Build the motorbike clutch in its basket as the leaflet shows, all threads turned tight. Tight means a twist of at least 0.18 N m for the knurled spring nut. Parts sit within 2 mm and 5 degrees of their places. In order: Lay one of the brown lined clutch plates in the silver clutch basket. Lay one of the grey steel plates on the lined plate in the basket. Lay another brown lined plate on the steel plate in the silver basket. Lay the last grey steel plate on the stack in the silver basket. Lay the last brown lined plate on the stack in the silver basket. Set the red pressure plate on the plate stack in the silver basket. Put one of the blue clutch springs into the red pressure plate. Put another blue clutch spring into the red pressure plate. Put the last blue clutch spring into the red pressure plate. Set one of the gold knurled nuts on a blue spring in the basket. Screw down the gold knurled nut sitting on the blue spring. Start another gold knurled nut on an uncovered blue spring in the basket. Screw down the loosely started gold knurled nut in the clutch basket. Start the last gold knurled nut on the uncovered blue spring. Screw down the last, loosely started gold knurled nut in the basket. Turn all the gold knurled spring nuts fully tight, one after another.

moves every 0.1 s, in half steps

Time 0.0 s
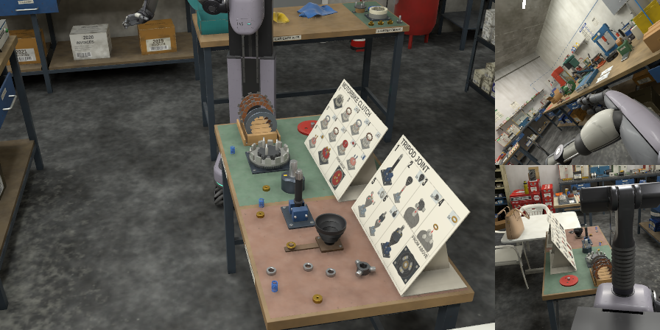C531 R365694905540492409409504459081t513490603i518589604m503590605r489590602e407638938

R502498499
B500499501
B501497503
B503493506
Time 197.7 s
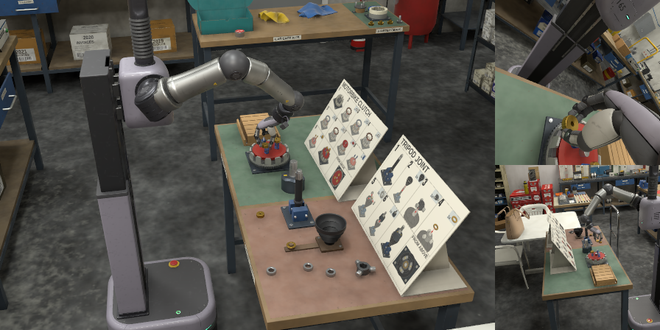C531 R509743694500600500408500539018t512524604i520554605m506555605r492536547e485653656

R495498632500454500500
R493506633500456500500
R492520631500456500500
R493532620500458500500
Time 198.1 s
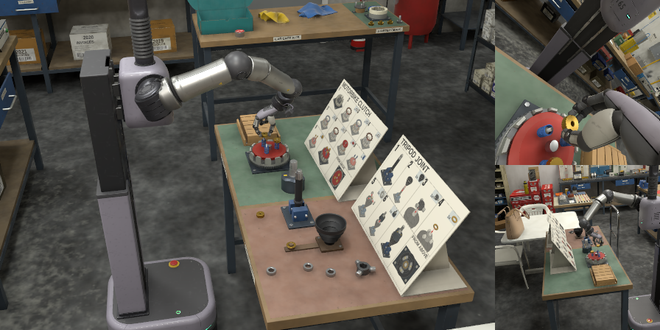C531 R509744718500600499401500511018t512524604i520554605m506555605r492536547e487661674

R494528586502468499500
hold
hold
R497500503
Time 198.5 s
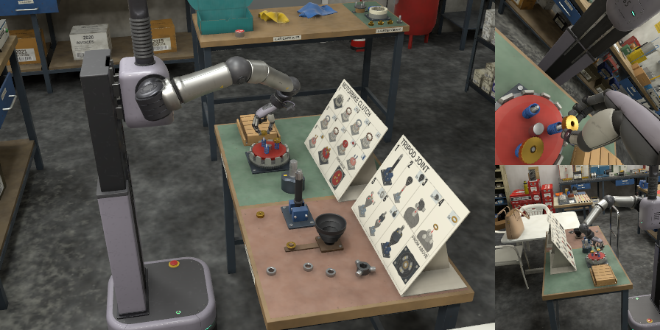C531 R508747726500600500400500500018t512524604i520554605m506555605r492536547e486669684

R498500501
hold
hold
R497508499
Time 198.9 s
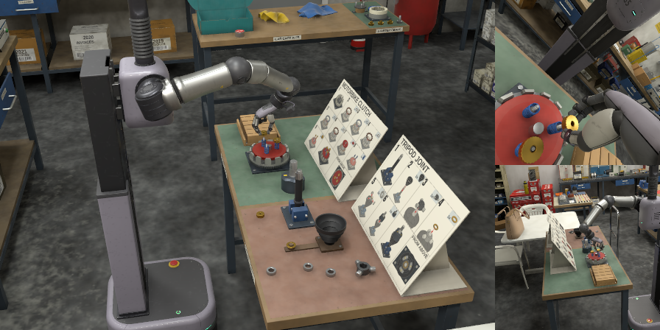C531 R508748727500600500400500500018t512524604i520554605m506555605r492536547e486669684

R497518499
R497526499t503517494
R499526498
R499518498
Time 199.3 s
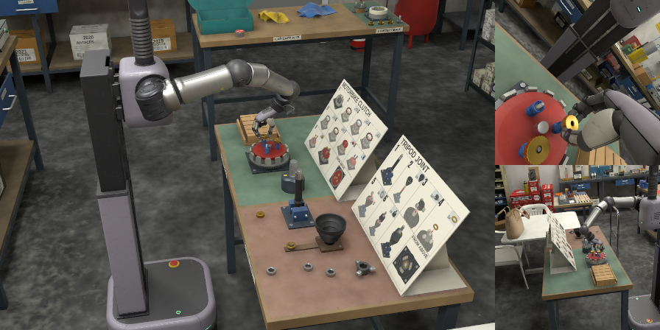C531 R508752726500600500400500500018t513524604i520554605m506555605r492536547e486672684

hold
hold
hold
Rt502520493i498490497m499489495
R498502501500508500500t502521492m499488495
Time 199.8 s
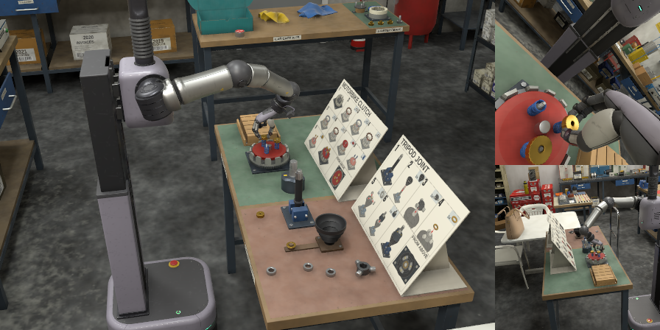C531 R509752726500600500400500500018t514525604i520554605m506555605r492536547e486672684

R498502501500544500500
R498502501500588500500t502522492
R498500501500622500500e507442426
R498500501500638500500
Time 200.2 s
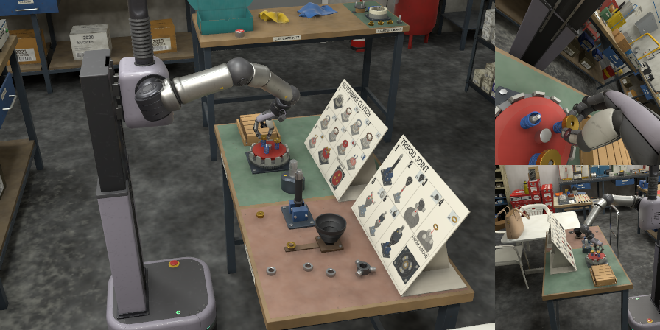C531 R508752726501600500411501545017t513524604i520554605m505554604r492536547e488668678

R498500501500644500500
R496500501501646502500
R498500501501648502500
R499500503501648502500
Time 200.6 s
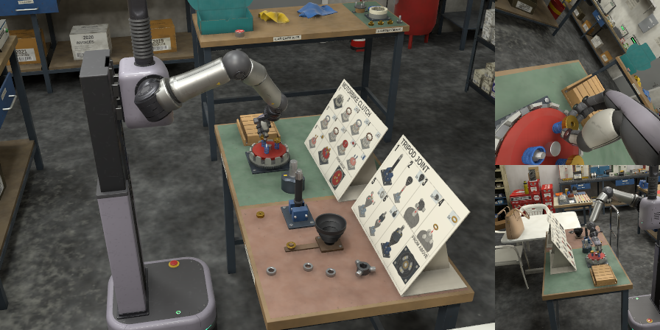C531 R508752726501600500461500592017t514524604i520554605m505554604r492536547e486657665

R499502503501646502500
R499502503500646500500
R499502503498646501500e499496479
R498500501498646501500
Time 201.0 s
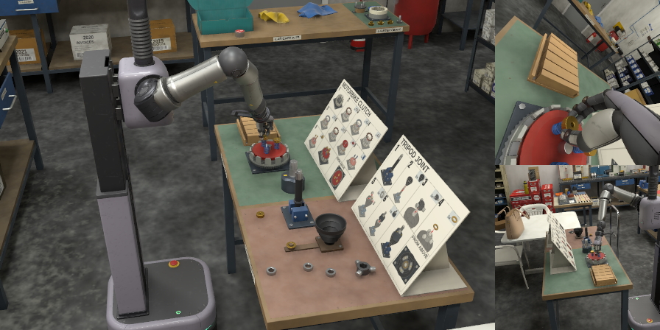C531 R508752727500600500550500587017t513523604i519553605m505553604r492536547e484652659

R498502501498646501500
R498502501498646501500t501524491i499493498m500491496
R498502501500646500500
R498500501500646500500
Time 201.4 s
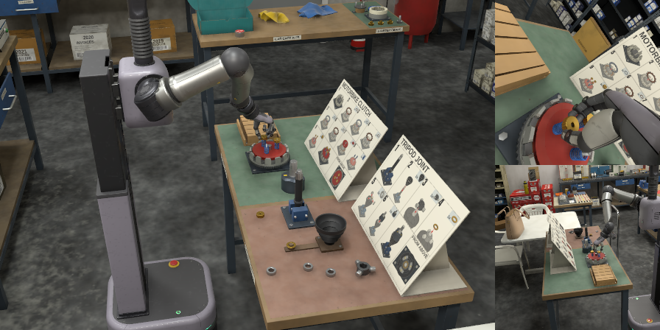C531 R508752727499600500597501524018t511524604i519553605m506554604r492536547e485655665

R498502501499644498500
R500502500497644499500
R498502501498646501500
R498500501500646500500
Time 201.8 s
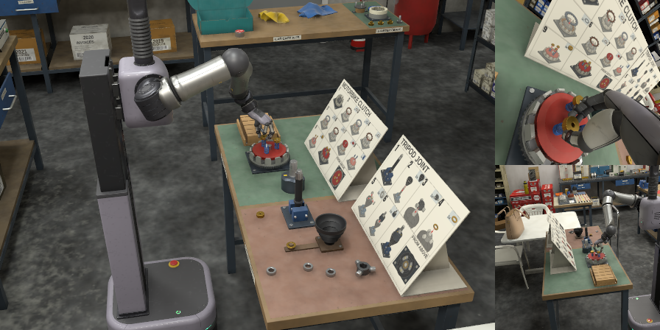C531 R508752727500600501584501446018t510524604i520553605m506555604r492536547e485660679

R498502501500646500500t505523492m499489496
R498502501500646500500
R498502501498646501500
R498502501498646501500
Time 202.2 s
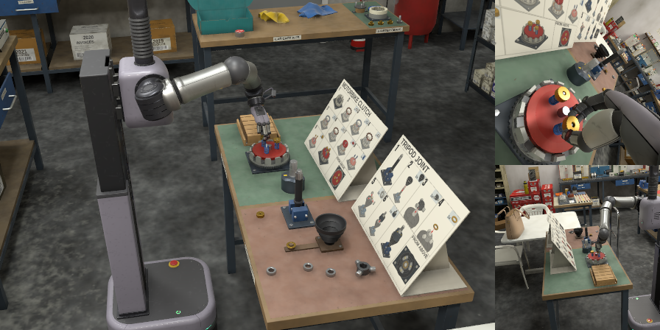C531 R509752727500600501529501404017t511524604i520553605m505555605r492536547e485670687

R498502501501644502500
R498502501500644500500
R497502499500644500500
R498502501500646500500i499491497m499488495
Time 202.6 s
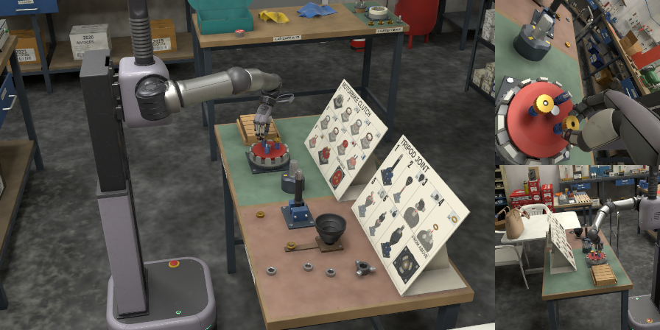C531 R509752726501600500443501418017t512525604i520554605m505555605r492536547e485680689

R498502501501646502500
R498502501501646502500
R498502501501646502500
R498500501501640502500
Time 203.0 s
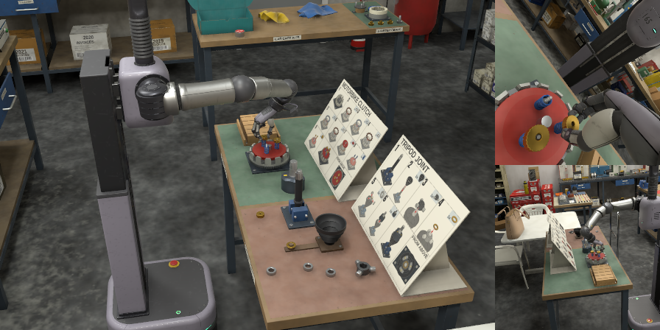C531 R508752726501600500401501485017t513525604i520554605m504555604r492536547e489684680

R498500501501602502500
R498500501501558502500
hold
hold
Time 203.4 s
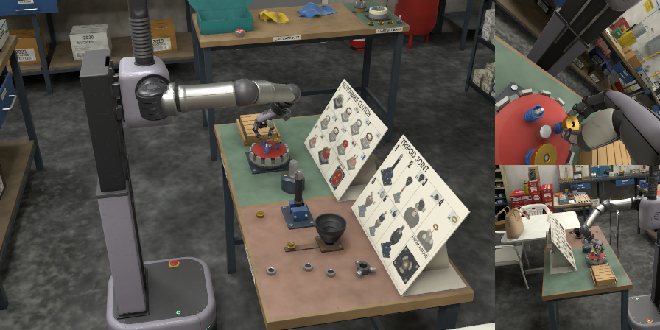C531 R508752726500600500402500519017t513525604i520554605m504555604r492536547e491682670

R499500503500504500500
hold
hold
hold
Rt501511497i499495499m501494498
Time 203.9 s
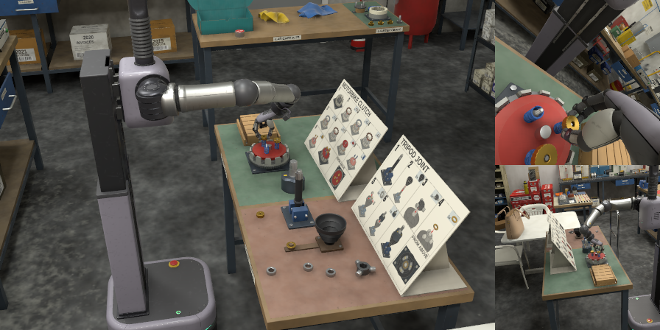C531 R508752726500600500402500520018t513524604i520554605m505555605r492536547e491682670

Rt499500500i500499500m500499500
Rt500498500i500502500m500501500
Rt500498500i500503500m499503500
Rt500497500i500504500m499504500
Rt500493500i500507500m500508500r500499502
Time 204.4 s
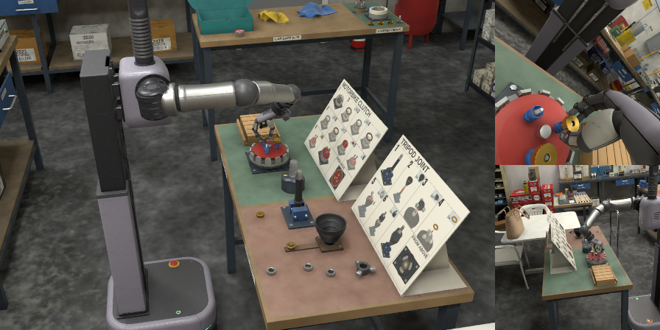C531 R509752726500600500402500520025t513521604i520558605m504558605r492536547e491682670

Rm501505500r500499504
Rr500498505
Rt500498500r500499505
Rr500499504
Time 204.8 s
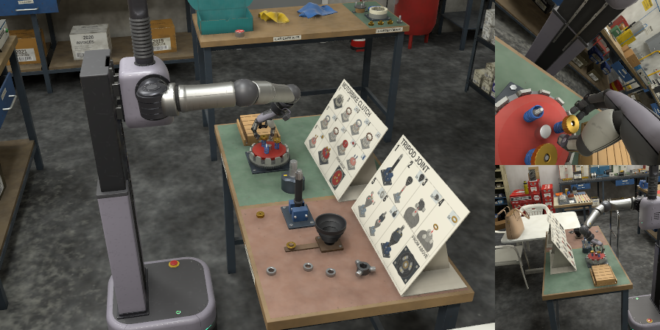C531 R508752726500600500402500520035t513515604i520563605m505563605r492534552e491682670

Rr500500503
hold
R498500501499476498500r500500501
R498500501499434498500
